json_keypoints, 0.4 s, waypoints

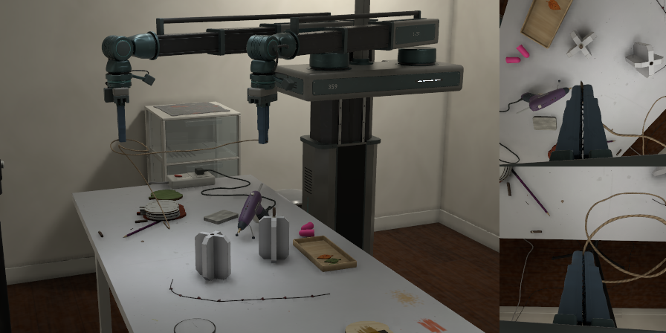R 272 -906 1071, 0 0 -100, 100 -7 0, 1. L 440 -564 1071, 0 0 -100, 57 -82 0, 1. Camera 2071 -1219 1446, -91 34 -25, 35 93 -1
{"right": {"points": [271.6, -906.1, 1190.6, 261.4, -905.5, 1070.6, 282.3, -907.0, 1070.6]}, "left": {"points": [440.0, -564.2, 1191.3, 445.9, -572.9, 1071.3, 433.7, -555.4, 1071.3]}}

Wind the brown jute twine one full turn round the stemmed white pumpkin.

{"right": {"points": [277.2, -911.1, 1190.6, 268.6, -916.1, 1070.6, 285.4, -905.3, 1070.6]}, "left": {"points": [464.7, -552.0, 1191.0, 470.6, -559.6, 1071.0, 458.0, -544.1, 1071.0]}}
